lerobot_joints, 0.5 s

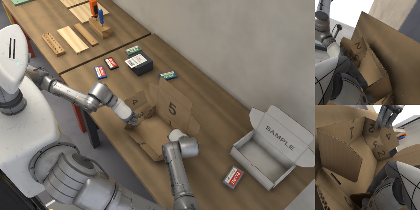R joints 34 49 -62 108 53 -36 -38, 595 -136 40, 44 2 -90, -2 100 1, 0, tips 19 44 122, 19 58 124, 7 48 68, -11 47 60. L joints 16 44 -56 128 20 -50 -21, 484 100 69, 52 3 -85, -8 100 -2, 0, tips 18 -43 122, 19 -59 124, 7 -47 80, -11 -44 71. Torso joints 794. Base. Camera 61 -603 1176, 41 49 -77, 79 -61 3
{"right_j1.pos": 34.4, "right_j2.pos": 49.0, "right_j3.pos": -61.7, "right_j4.pos": 108.1, "right_j5.pos": 52.9, "right_j6.pos": -36.3, "right_j7.pos": -38.0, "right_grip.pos": 0, "right_thumb_x.pos": 18.6, "right_thumb_y.pos": 43.8, "right_thumb_z.pos": 121.6, "right_index_x.pos": 19.4, "right_index_y.pos": 57.8, "right_index_z.pos": 123.6, "right_middle_x.pos": 6.9, "right_middle_y.pos": 48.2, "right_middle_z.pos": 67.9, "right_ring_x.pos": -10.8, "right_ring_y.pos": 46.9, "right_ring_z.pos": 60.0, "left_j1.pos": 15.6, "left_j2.pos": 44.4, "left_j3.pos": -56.0, "left_j4.pos": 128.0, "left_j5.pos": 19.7, "left_j6.pos": -49.8, "left_j7.pos": -21.4, "left_grip.pos": 0, "left_thumb_x.pos": 18.4, "left_thumb_y.pos": -42.8, "left_thumb_z.pos": 121.9, "left_index_x.pos": 19.4, "left_index_y.pos": -59.1, "left_index_z.pos": 123.5, "left_middle_x.pos": 7.1, "left_middle_y.pos": -47.0, "left_middle_z.pos": 80.5, "left_ring_x.pos": -11.2, "left_ring_y.pos": -43.8, "left_ring_z.pos": 70.9, "t1.pos": 794.2, "forward.pos": 0.0, "left.pos": 0.0, "turn_left.pos": 0.0}

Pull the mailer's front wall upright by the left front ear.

{"right_j1.pos": 34.3, "right_j2.pos": 48.9, "right_j3.pos": -61.7, "right_j4.pos": 108.0, "right_j5.pos": 52.8, "right_j6.pos": -36.2, "right_j7.pos": -38.0, "right_grip.pos": 0, "right_thumb_x.pos": 17.6, "right_thumb_y.pos": 52.8, "right_thumb_z.pos": 118.5, "right_index_x.pos": 20.4, "right_index_y.pos": 50.8, "right_index_z.pos": 120.5, "right_middle_x.pos": 6.9, "right_middle_y.pos": 48.2, "right_middle_z.pos": 67.9, "right_ring_x.pos": -10.8, "right_ring_y.pos": 47.0, "right_ring_z.pos": 60.0, "left_j1.pos": 29.1, "left_j2.pos": 44.9, "left_j3.pos": -56.6, "left_j4.pos": 117.7, "left_j5.pos": 48.4, "left_j6.pos": -51.7, "left_j7.pos": -23.3, "left_grip.pos": 0, "left_thumb_x.pos": 18.6, "left_thumb_y.pos": -50.7, "left_thumb_z.pos": 118.5, "left_index_x.pos": 20.5, "left_index_y.pos": -52.1, "left_index_z.pos": 120.0, "left_middle_x.pos": 7.2, "left_middle_y.pos": -47.1, "left_middle_z.pos": 74.4, "left_ring_x.pos": -11.2, "left_ring_y.pos": -43.8, "left_ring_z.pos": 65.2, "t1.pos": 794.0, "forward.pos": 0.0, "left.pos": 0.0, "turn_left.pos": 0.0}
